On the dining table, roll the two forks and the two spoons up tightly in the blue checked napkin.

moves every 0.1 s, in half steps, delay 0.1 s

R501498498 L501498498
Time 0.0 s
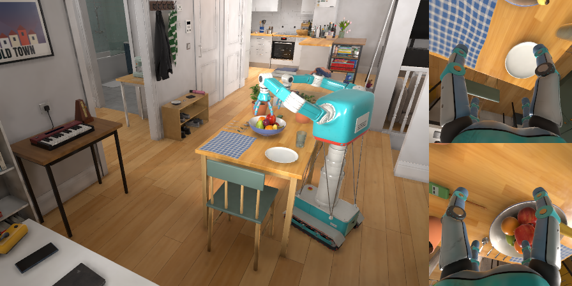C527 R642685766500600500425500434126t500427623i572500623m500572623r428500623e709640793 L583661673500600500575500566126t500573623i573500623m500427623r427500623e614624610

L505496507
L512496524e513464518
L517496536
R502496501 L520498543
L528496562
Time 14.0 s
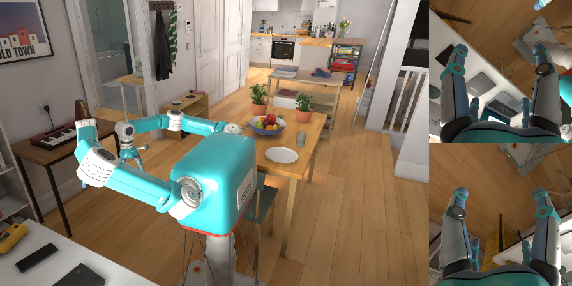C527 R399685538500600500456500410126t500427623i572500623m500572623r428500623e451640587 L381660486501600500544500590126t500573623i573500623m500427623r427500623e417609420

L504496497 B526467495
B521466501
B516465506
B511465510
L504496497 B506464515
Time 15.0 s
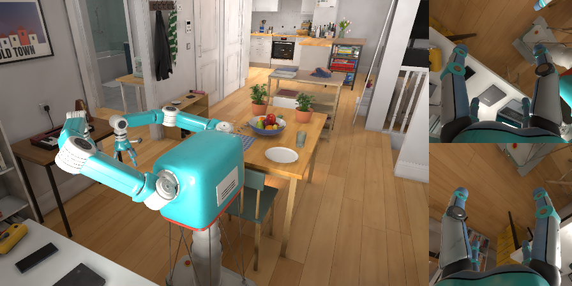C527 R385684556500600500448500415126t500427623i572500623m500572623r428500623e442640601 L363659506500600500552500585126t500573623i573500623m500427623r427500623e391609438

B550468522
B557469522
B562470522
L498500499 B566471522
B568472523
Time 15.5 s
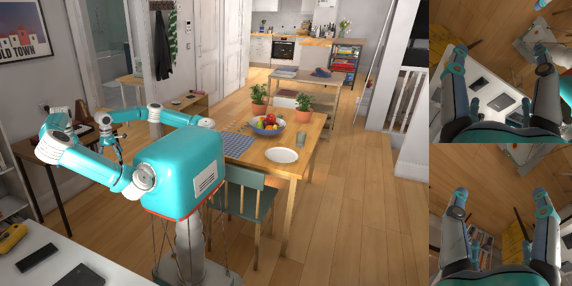C527 R360685572500600500448500415126t500427623i572500623m500572623r428500623e419640615 L338660521501600500552500585126t500573623i573500623m500427623r427500623e368609453

B567473523
B563474523
B557475523
B551476523
B542477524
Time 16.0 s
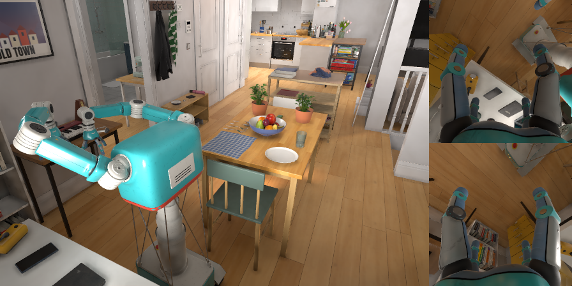C527 R330685590500600500448500415126t500427623i572500623m500572623r428500623e386640635 L308660539501600500553500585126t500573623i573500623m500427623r427500623e335609473

B531477524
B519477524
B509477523
B506477519
B509479500
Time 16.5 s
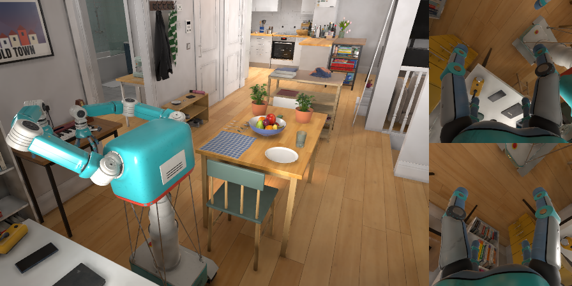C527 R322685592500600500450500413126t500427623i572500623m500572623r428500623e377640639 L301660541501600500550500586126t500573623i573500623m500427623r427500623e329609475

B515479492
L496500507 B520479492
B526478490
B532477485
B536476480
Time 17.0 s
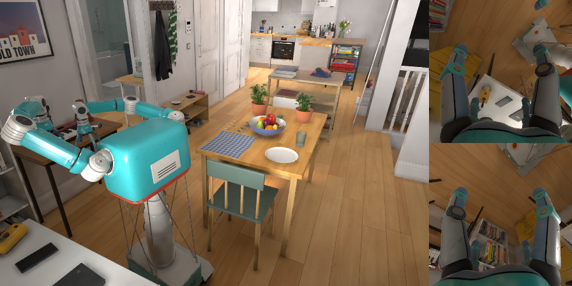C527 R318684608500600500441500419126t500427623i572500623m500572623r428500623e377640647 L291659559501600500559500581126t500573623i573500623m500427623r427500623e315609489

B542476473
B547475468
R501498503 L501498503 B552474463
B557473458
B561472454
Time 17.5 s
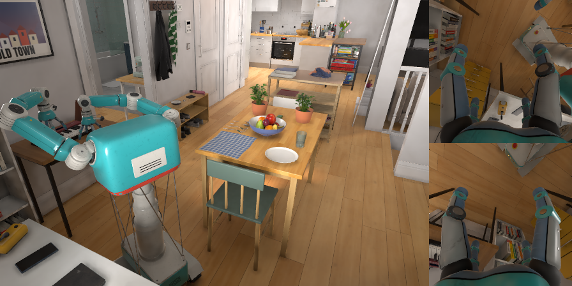C527 R310685646500600500425500434126t500427623i572500623m500572623r428500623e377640673 L274660605500600500575500566126t500573623i573500623m500427623r427500623e280609533

B565471451
B569469447
L501498503 B572468444
B573466441
B575464439
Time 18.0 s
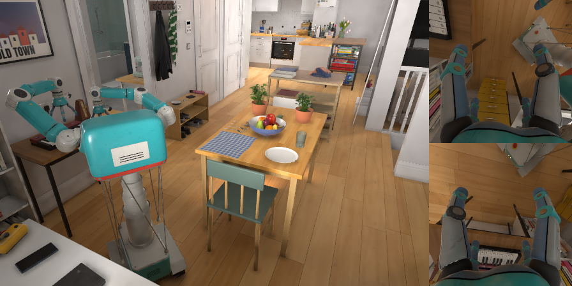C527 R310685691500600500411500455126t500427623i572500623m500572623r428500623e381640697 L265660659500600499589500545126t500573623i573500623m500427623r427500623e256609582

R503498499 B576463439
B576461439
B577459438
B575458439
L504496497 B575456440
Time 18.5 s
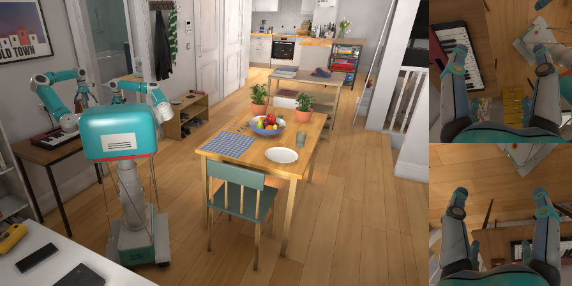C527 R326685744500600500401500485126t500427623i572500623m500572623r428500623e395640728 L273660729500600499599500515126t500573623i573500623m500427623r427500623e241609657

R502498501 B573455442
B570453444
B569451447
B566450450
B563448452
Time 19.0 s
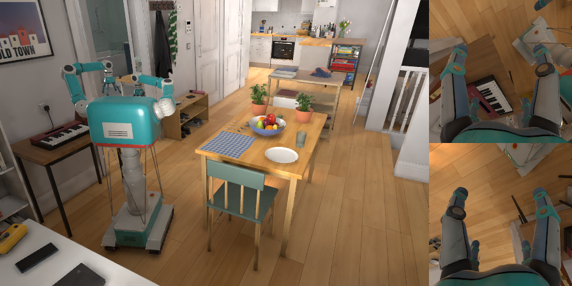C527 R359685794500600500401500517126t500427623i572500623m500572623r428500623e422640759 L304659796500600499599500483126t500573623i573500623m500427623r427500623e253609746

B558447457
B555445462
B550444467
B544443471
B540441476
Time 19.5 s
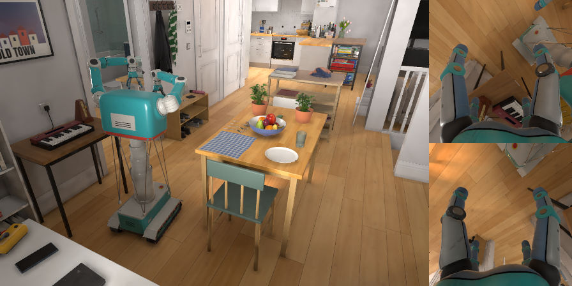C527 R391685821500600500408500539126t500427623i572500623m500572623r428500623e444640773 L338660836500600499592500461126t500573623i573500623m500427623r427500623e276609799

B535440482
B529439488
L497496496 B523438493
B517437500
L496496495 B512436507
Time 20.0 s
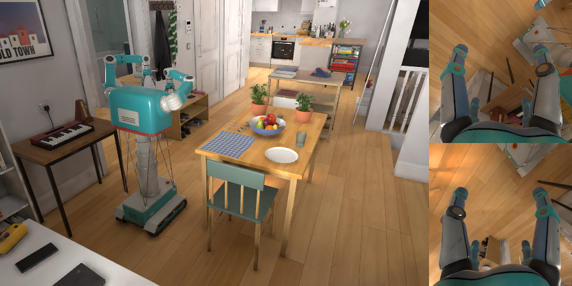C527 R411685833500600500413500550126t500427623i572500623m500572623r428500623e457640779 L360660855500600499587500450126t500573623i573500623m500427623r427500623e294609825

B506435513
hold
R493496496
hold
hold
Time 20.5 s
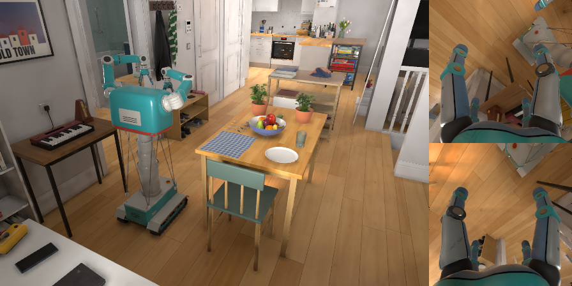C527 R405684835500600500411500545126t500427623i572500623m500572623r428500623e455640783 L353659853500600500589500455126t500573623i573500623m500427623r427500623e290609821

R508500502
hold
hold
hold
hold
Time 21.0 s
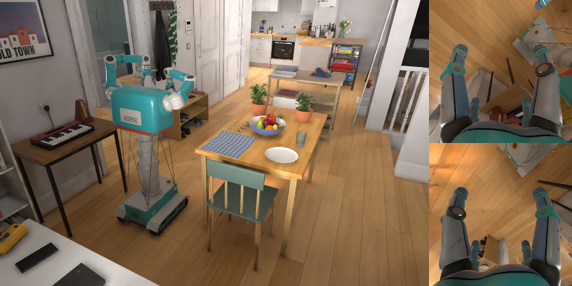C527 R406685836500600500410500544126t500427623i572500623m500572623r428500623e457640783 L353660854500600499590500456126t500573623i573500623m500427623r427500623e291609823

hold
R504500502 L504498502 B502500506
L497498501 B511499524
B524500512
B530501491
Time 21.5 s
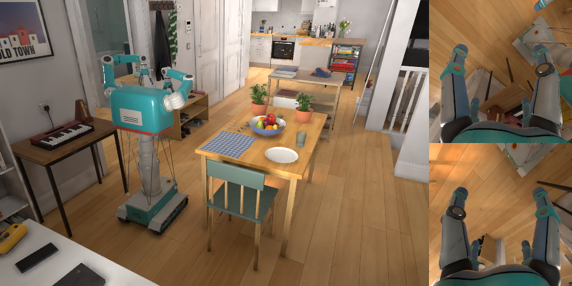C527 R406683837501600500411501545126t500427623i572500623m500572623r428500623e456640787 L354659855501600500589499455126t500573623i573500623m500427623r427500623e289609821

B523504512
hold
B503506495
B502506487
B503506480
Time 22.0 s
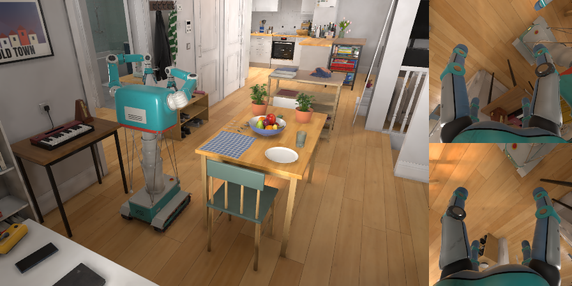C527 R411683842500600501411500545126t500427623i572500623m500572623r428500623e462639793 L359658860500600501589500455126t500573623i573500623m500427623r427500623e296608830

B504506473
B505506466
R497490489 B505505463
B506503458
L503500504 B508502451
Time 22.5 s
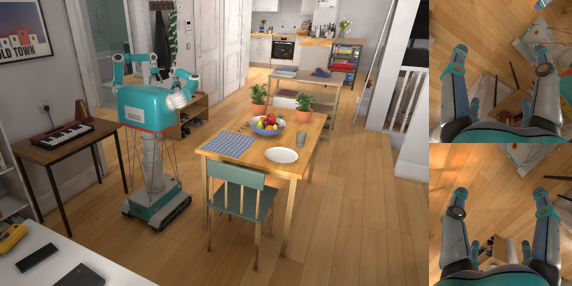C527 R422684843500600500415500553126t500427623i572500623m500572623r428500623e467640788 L372659866500600500585500447126t500573623i573500623m500427623r427500623e304609839

R504500500 B509501443
B509499439
Le500506504 B510497438
R500498500 L500498500 B512494435
B513492431
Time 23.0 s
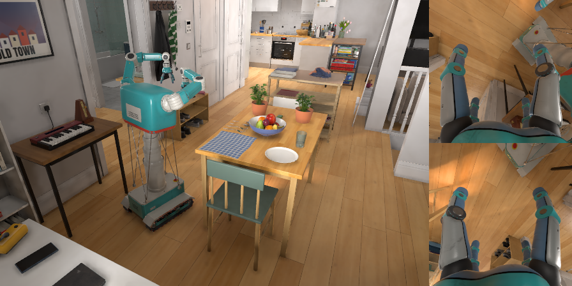C527 R448684834500600500431500572126t500427623i572500623m500572623r428500623e478640769 L405659869500600499569500428126t500573623i573500623m500427623r427500623e334609861

L503498499 B513490431
B513487436
B514484440
B515482441
L501498498 B516479440
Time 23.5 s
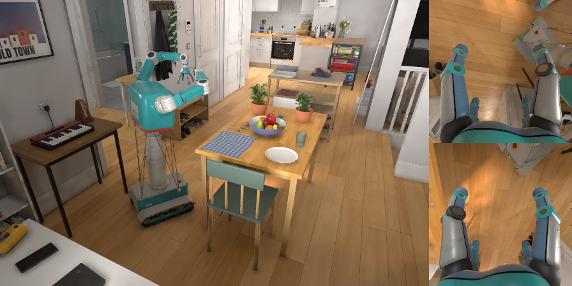C527 R474684817500600500454500589126t500427623i572500623m500572623r428500623e484640748 L443659863499600500546500411126t500573623i573500623m500427623r427500623e369609874

B516477438
R501498498 B517474438
B517472439
B517469438
B516467438
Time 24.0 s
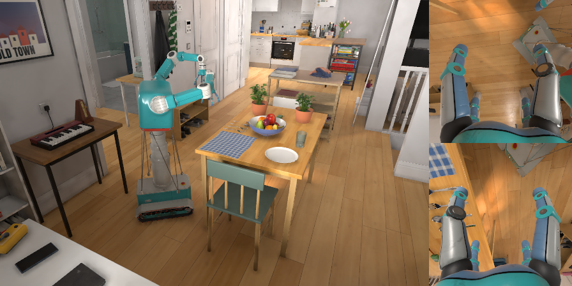C527 R500685788500600500487500599126t500427623i572500623m500572623r428500623e486640718 L487660842499600500513500401126t500573623i573500623m500427623r427500623e424609877

B516464441
B515461444
B514459445
B514456447
B513453449
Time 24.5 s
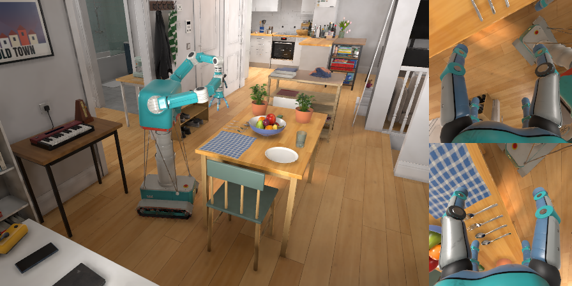C527 R514684761500600500514500599126t500427623i572500623m500572623r428500623e482640700 L515659817499600500486500401126t500573623i573500623m500427623r427500623e459609868

L498498499 B512451454
B511448459
B509446462
B508444466
B507441472
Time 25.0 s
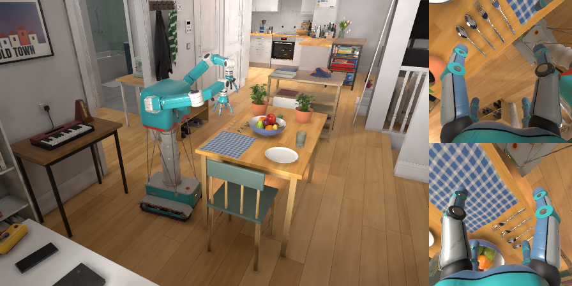C527 R521685732500600500539500592126t500427623i572500623m500572623r428500623e473640679 L536659785499600500461500408126t500573623i573500623m500427623r427500623e500609847

B506440478
B504438483
B503436489
B502435494
L496496503 B501433500
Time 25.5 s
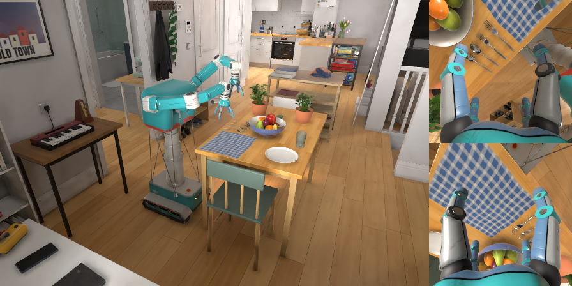C527 R522685716500600500551500586126t500427623i572500623m500572623r428500623e467640670 L544660766499600501449500414126t500573623i573500623m500427623r427500623e516609833

B500433504
B500433501
hold
hold
hold
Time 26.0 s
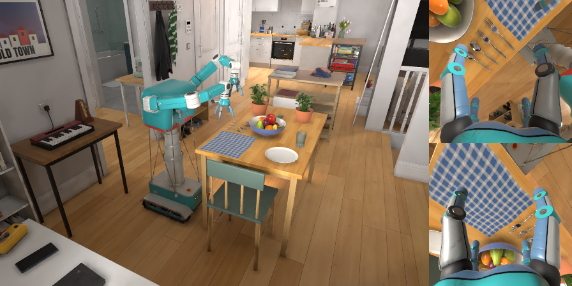C527 R522685719500600500549500587126t500427623i572500623m500572623r428500623e469640672 L543659770499600500451500413126t500573623i573500623m500427623r427500623e513609836

hold
hold
hold
hold
hold
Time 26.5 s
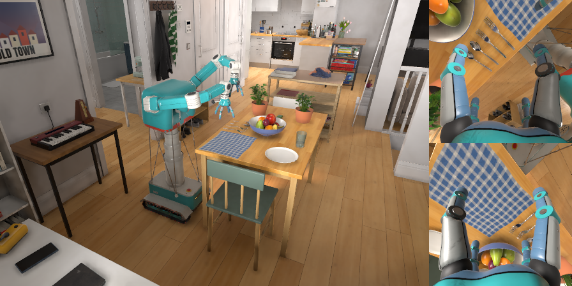C527 R522684721500600500548500588126t500427623i572500623m500572623r428500623e469640672 L542659772499600500452500412126t500573623i573500623m500427623r427500623e512609837

hold
hold
B501499513
B508498521
B522500506
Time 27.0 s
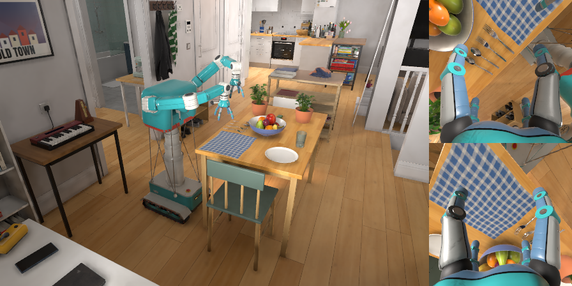C527 R520684716500600500552500585126t500427623i572500623m500572623r428500623e466640669 L542659766500600500448500415126t500573623i573500623m500427623r427500623e517609831

B530500506
B522502516
hold
hold
hold
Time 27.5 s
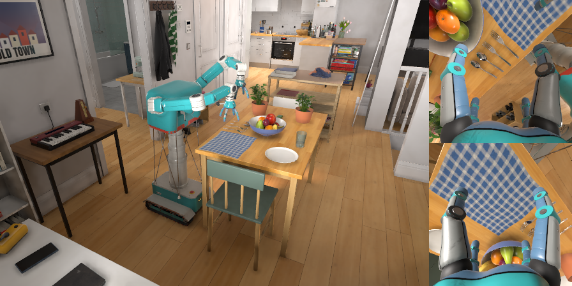C527 R528684711500600500551500586126t500427623i572500623m500572623r428500623e474639664 L550659762500600500449500414126t500573623i573500623m500427623r427500623e523609829

R505500498
hold
hold
hold
hold
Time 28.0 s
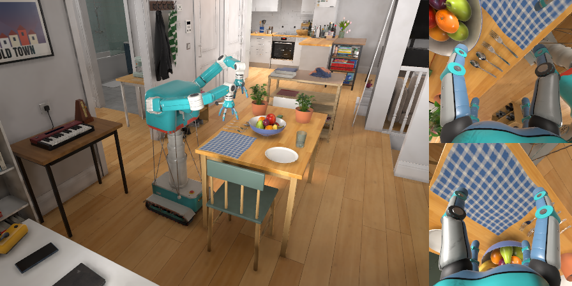C527 R529684711500600500551500586126t500427623i572500623m500572623r428500623e474640664 L550659761499600500449500414126t500573623i573500623m500427623r427500623e523609827

hold
hold
R468496476500488500500t500507500i493500500m500493500r507500500 L479548498500522500500t500492500i492500500m500508500r508500500 B500500501
R438498447500474500500t500512500i488500500m500488500r512500500 L464600495498544499500t500488500i488500500m500512500r512500500
R420500421500466500500t500511500i489500500m500489500r511500500 L465622488498552499500t500489500i489500500m500511500r511500500
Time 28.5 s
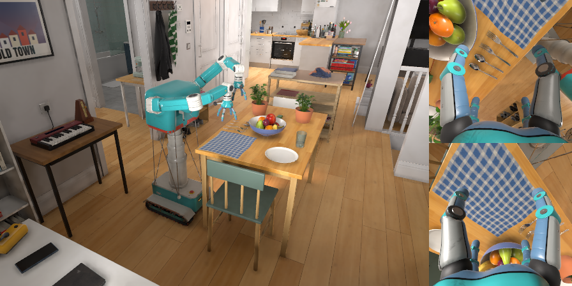C527 R522685705500600500543500590119t500434624i566500624m500566624r434500624e470641655 L547671760499600500435500424118t500566624i566500624m500434624r434500624e525612828

R412500415500464500500t500509499i490500499m500490499r510500499 L472618489498554499500t500491499i490500499m500511499r511500499e526536494
R412500419500464500500t500506500i489500500m500489500r510500500 L479610493500552500500t500494500i489500500m500511500r511500500e534550491
R419500427499466502500t500505500i489500500m500489500r511500500 L488592493498544499500t500495500i489500500m500511500r511500500e539570496
R437500444499472502500t500505500i488500500m500488500r512500500e443504440 L495560497498530499500t500495500i488500500m500512500r512500500
R467498473t500506500i489500500m500489500r511500500e471498473 L497522501t500494500i488500500m500512500r512500500
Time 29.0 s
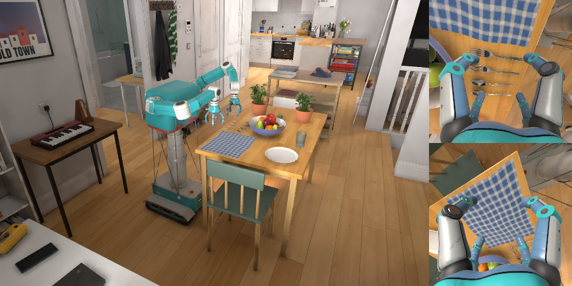C527 R502686686500600500515500599094t500444623i552500623m500552623r448500623e456643634 L543697758500600500410500456094t500556623i552500623m500448623r448500623e532622827

Rt500508500i489500500m500489500r511500500 L497500501t500492500i488500500m500512500r512500500
Rt500508500i488500500m500488500r512500500 Lt500492500i488500500m500512500r512500500
Rt500509500i495500500m500495500r506500500 Lt500491500i488500500m500512500r512500500
R498498499t500509500i495500500m500495500r505500500 Lt500491500i488500500m500512500r512500500
Rt500511500i496500500m500496500r504500500 L498496499t500489500i489500500m500511500r511500500
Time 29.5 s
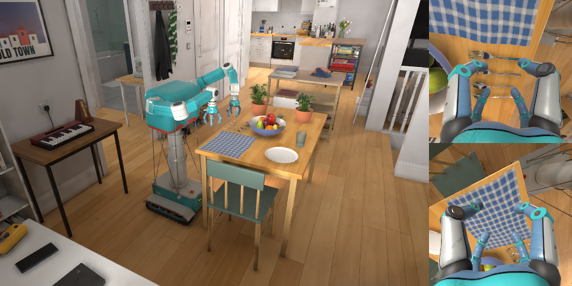C527 R500685684500600500512500599069t500455623i538500623m500538623r462500623e452643631 L543698758500600500409500458065t500544623i535500623m500465623r465500623e533625827

Rt500505499i490500498m500490498r510500498 Lt500488500i494500500m500506500r506500500
Rt500502500i497500500m500497500r503500500 Lt500488500i496500500m500504500r504500500
Rt500504499i494500499m500494499r506500499 Lt500497500i496500499m500504499r504500499
Rt500514497i485500495m500485495r515500495 Lt500491497i483500494m500516494r516500494
Rt500501500i500500499m500500499r499500500 Lt500497500i498500500m500502500r502500500
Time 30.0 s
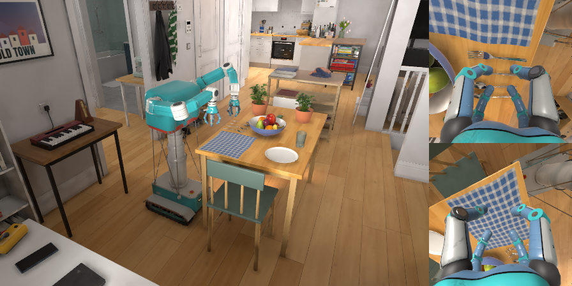C527 R500685684500600500512500599053t500464623i531500623m500531623r469500623e452643631 L543698758500600500409500458042t500531623i525500623m500475623r475500623e533625827

Rt500499501i506500501m500506501r494500501 Lt500490497i489500496m500511496r511500496
Lt500501501i507500502m500493502r493500502
L503494504t500500501i507500502m500493502r493500502
L507492508501500498500
L510490515503498495500
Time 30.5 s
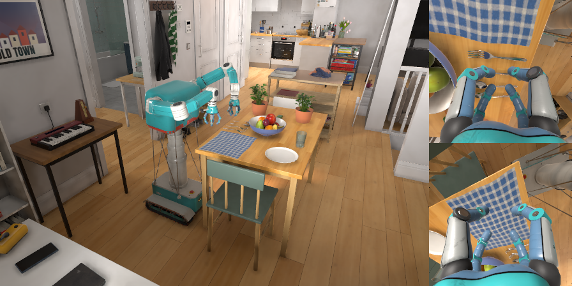C527 R500685684500600500512500599055t500466623i534500623m500534623r466500623e452643631 L544698759501600500409501457036t500526623i524500623m500476623r476500623e532624827

L515486519502496492500e492484511
L519484524502494492500e488478514
L522480530502494492500e486480518
L526480536505492491500e484482521
L529476540504492488500e482480522
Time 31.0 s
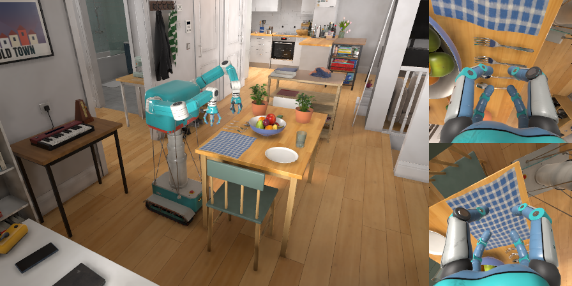C527 R500686684500600500512500599055t500466623i534500623m500534623r466500623e452643631 L550694766508600503412508453038t500526623i526500623m500474623r474500623e529620832

L529472543504490488500e480478525
L530470550504488488500e478480529
L531468553504488488500e476482532
L531468557502486488500e474484536
L529468561501486489500e473486538
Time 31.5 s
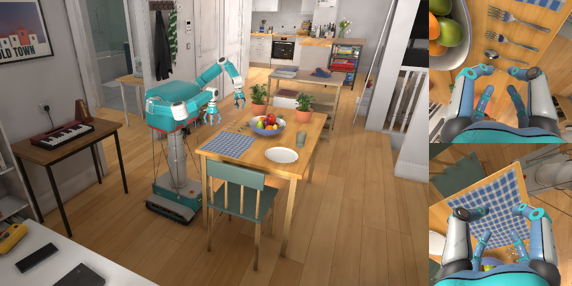C527 R500685684500600500512500599055t500466623i534500623m500534623r466500623e452643631 L558687778517598507418518445038t500526623i526500623m500474623r474500623e524615838

L525470563500486491500e471488541
L523472564500484491500e471494541
L520476565499484493500e470498543
L517480566497484494500e471504546
L513484561496484495500e473510547
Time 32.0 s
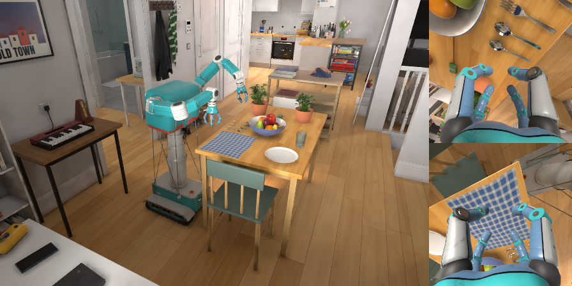C527 R500686684500600500512500599055t500466623i534500623m500534623r466500623e452643631 L564680795523597509429523434038t500526623i526500623m500474623r474500623e516613850

L507490558495486497500e477516544
L506498553494488499500e481524544
L503506545493490501500e486528540
L498514538491490504500e489532537
L497518528488492505500e493538535
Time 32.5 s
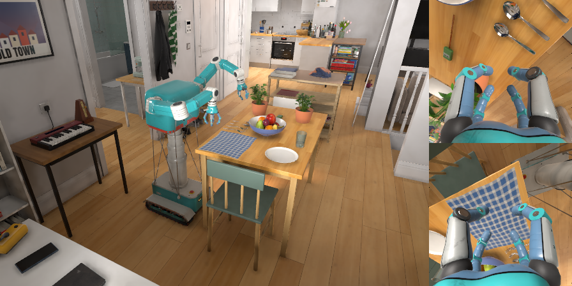C527 R500685684500600500512500599055t500466623i534500623m500534623r466500623e452643631 L566681809523597505437519424038t500526623i526500623m500474623r474500623e511619862

L496522516488496505500e498540529
L494528506489500508500e504542522
L492530498491502509500e509542516
L489532487491504509500e518546509
L488532476491508509500e522546505
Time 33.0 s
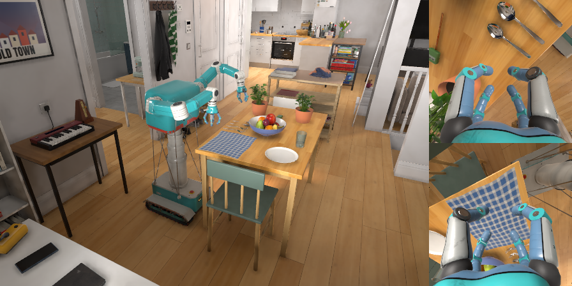C527 R500685684500600500512500599055t500466623i534500623m500534623r466500623e452643631 L565688810516599495437506422038t500526623i526500623m500474623r474500623e511630870

L487534468493510510500e526540498
L488528459493512510500e529536493
L485526456494514508500e533536486
L482524452496518507500e534534482
L482520449498518508500e536522476
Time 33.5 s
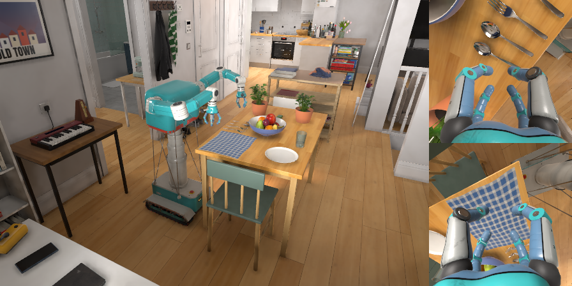C527 R500685684500600500512500599055t500466623i534500623m500534623r466500623e452643631 L561697800506599487429496430038t500526623i526500623m500474623r474500623e518641869

L482516449499518506500e536518471
L482514449500520504500e534514470
L480512453503520504500e533506468
L479508455504520502500e531504467
L480504457504518502500e529502466
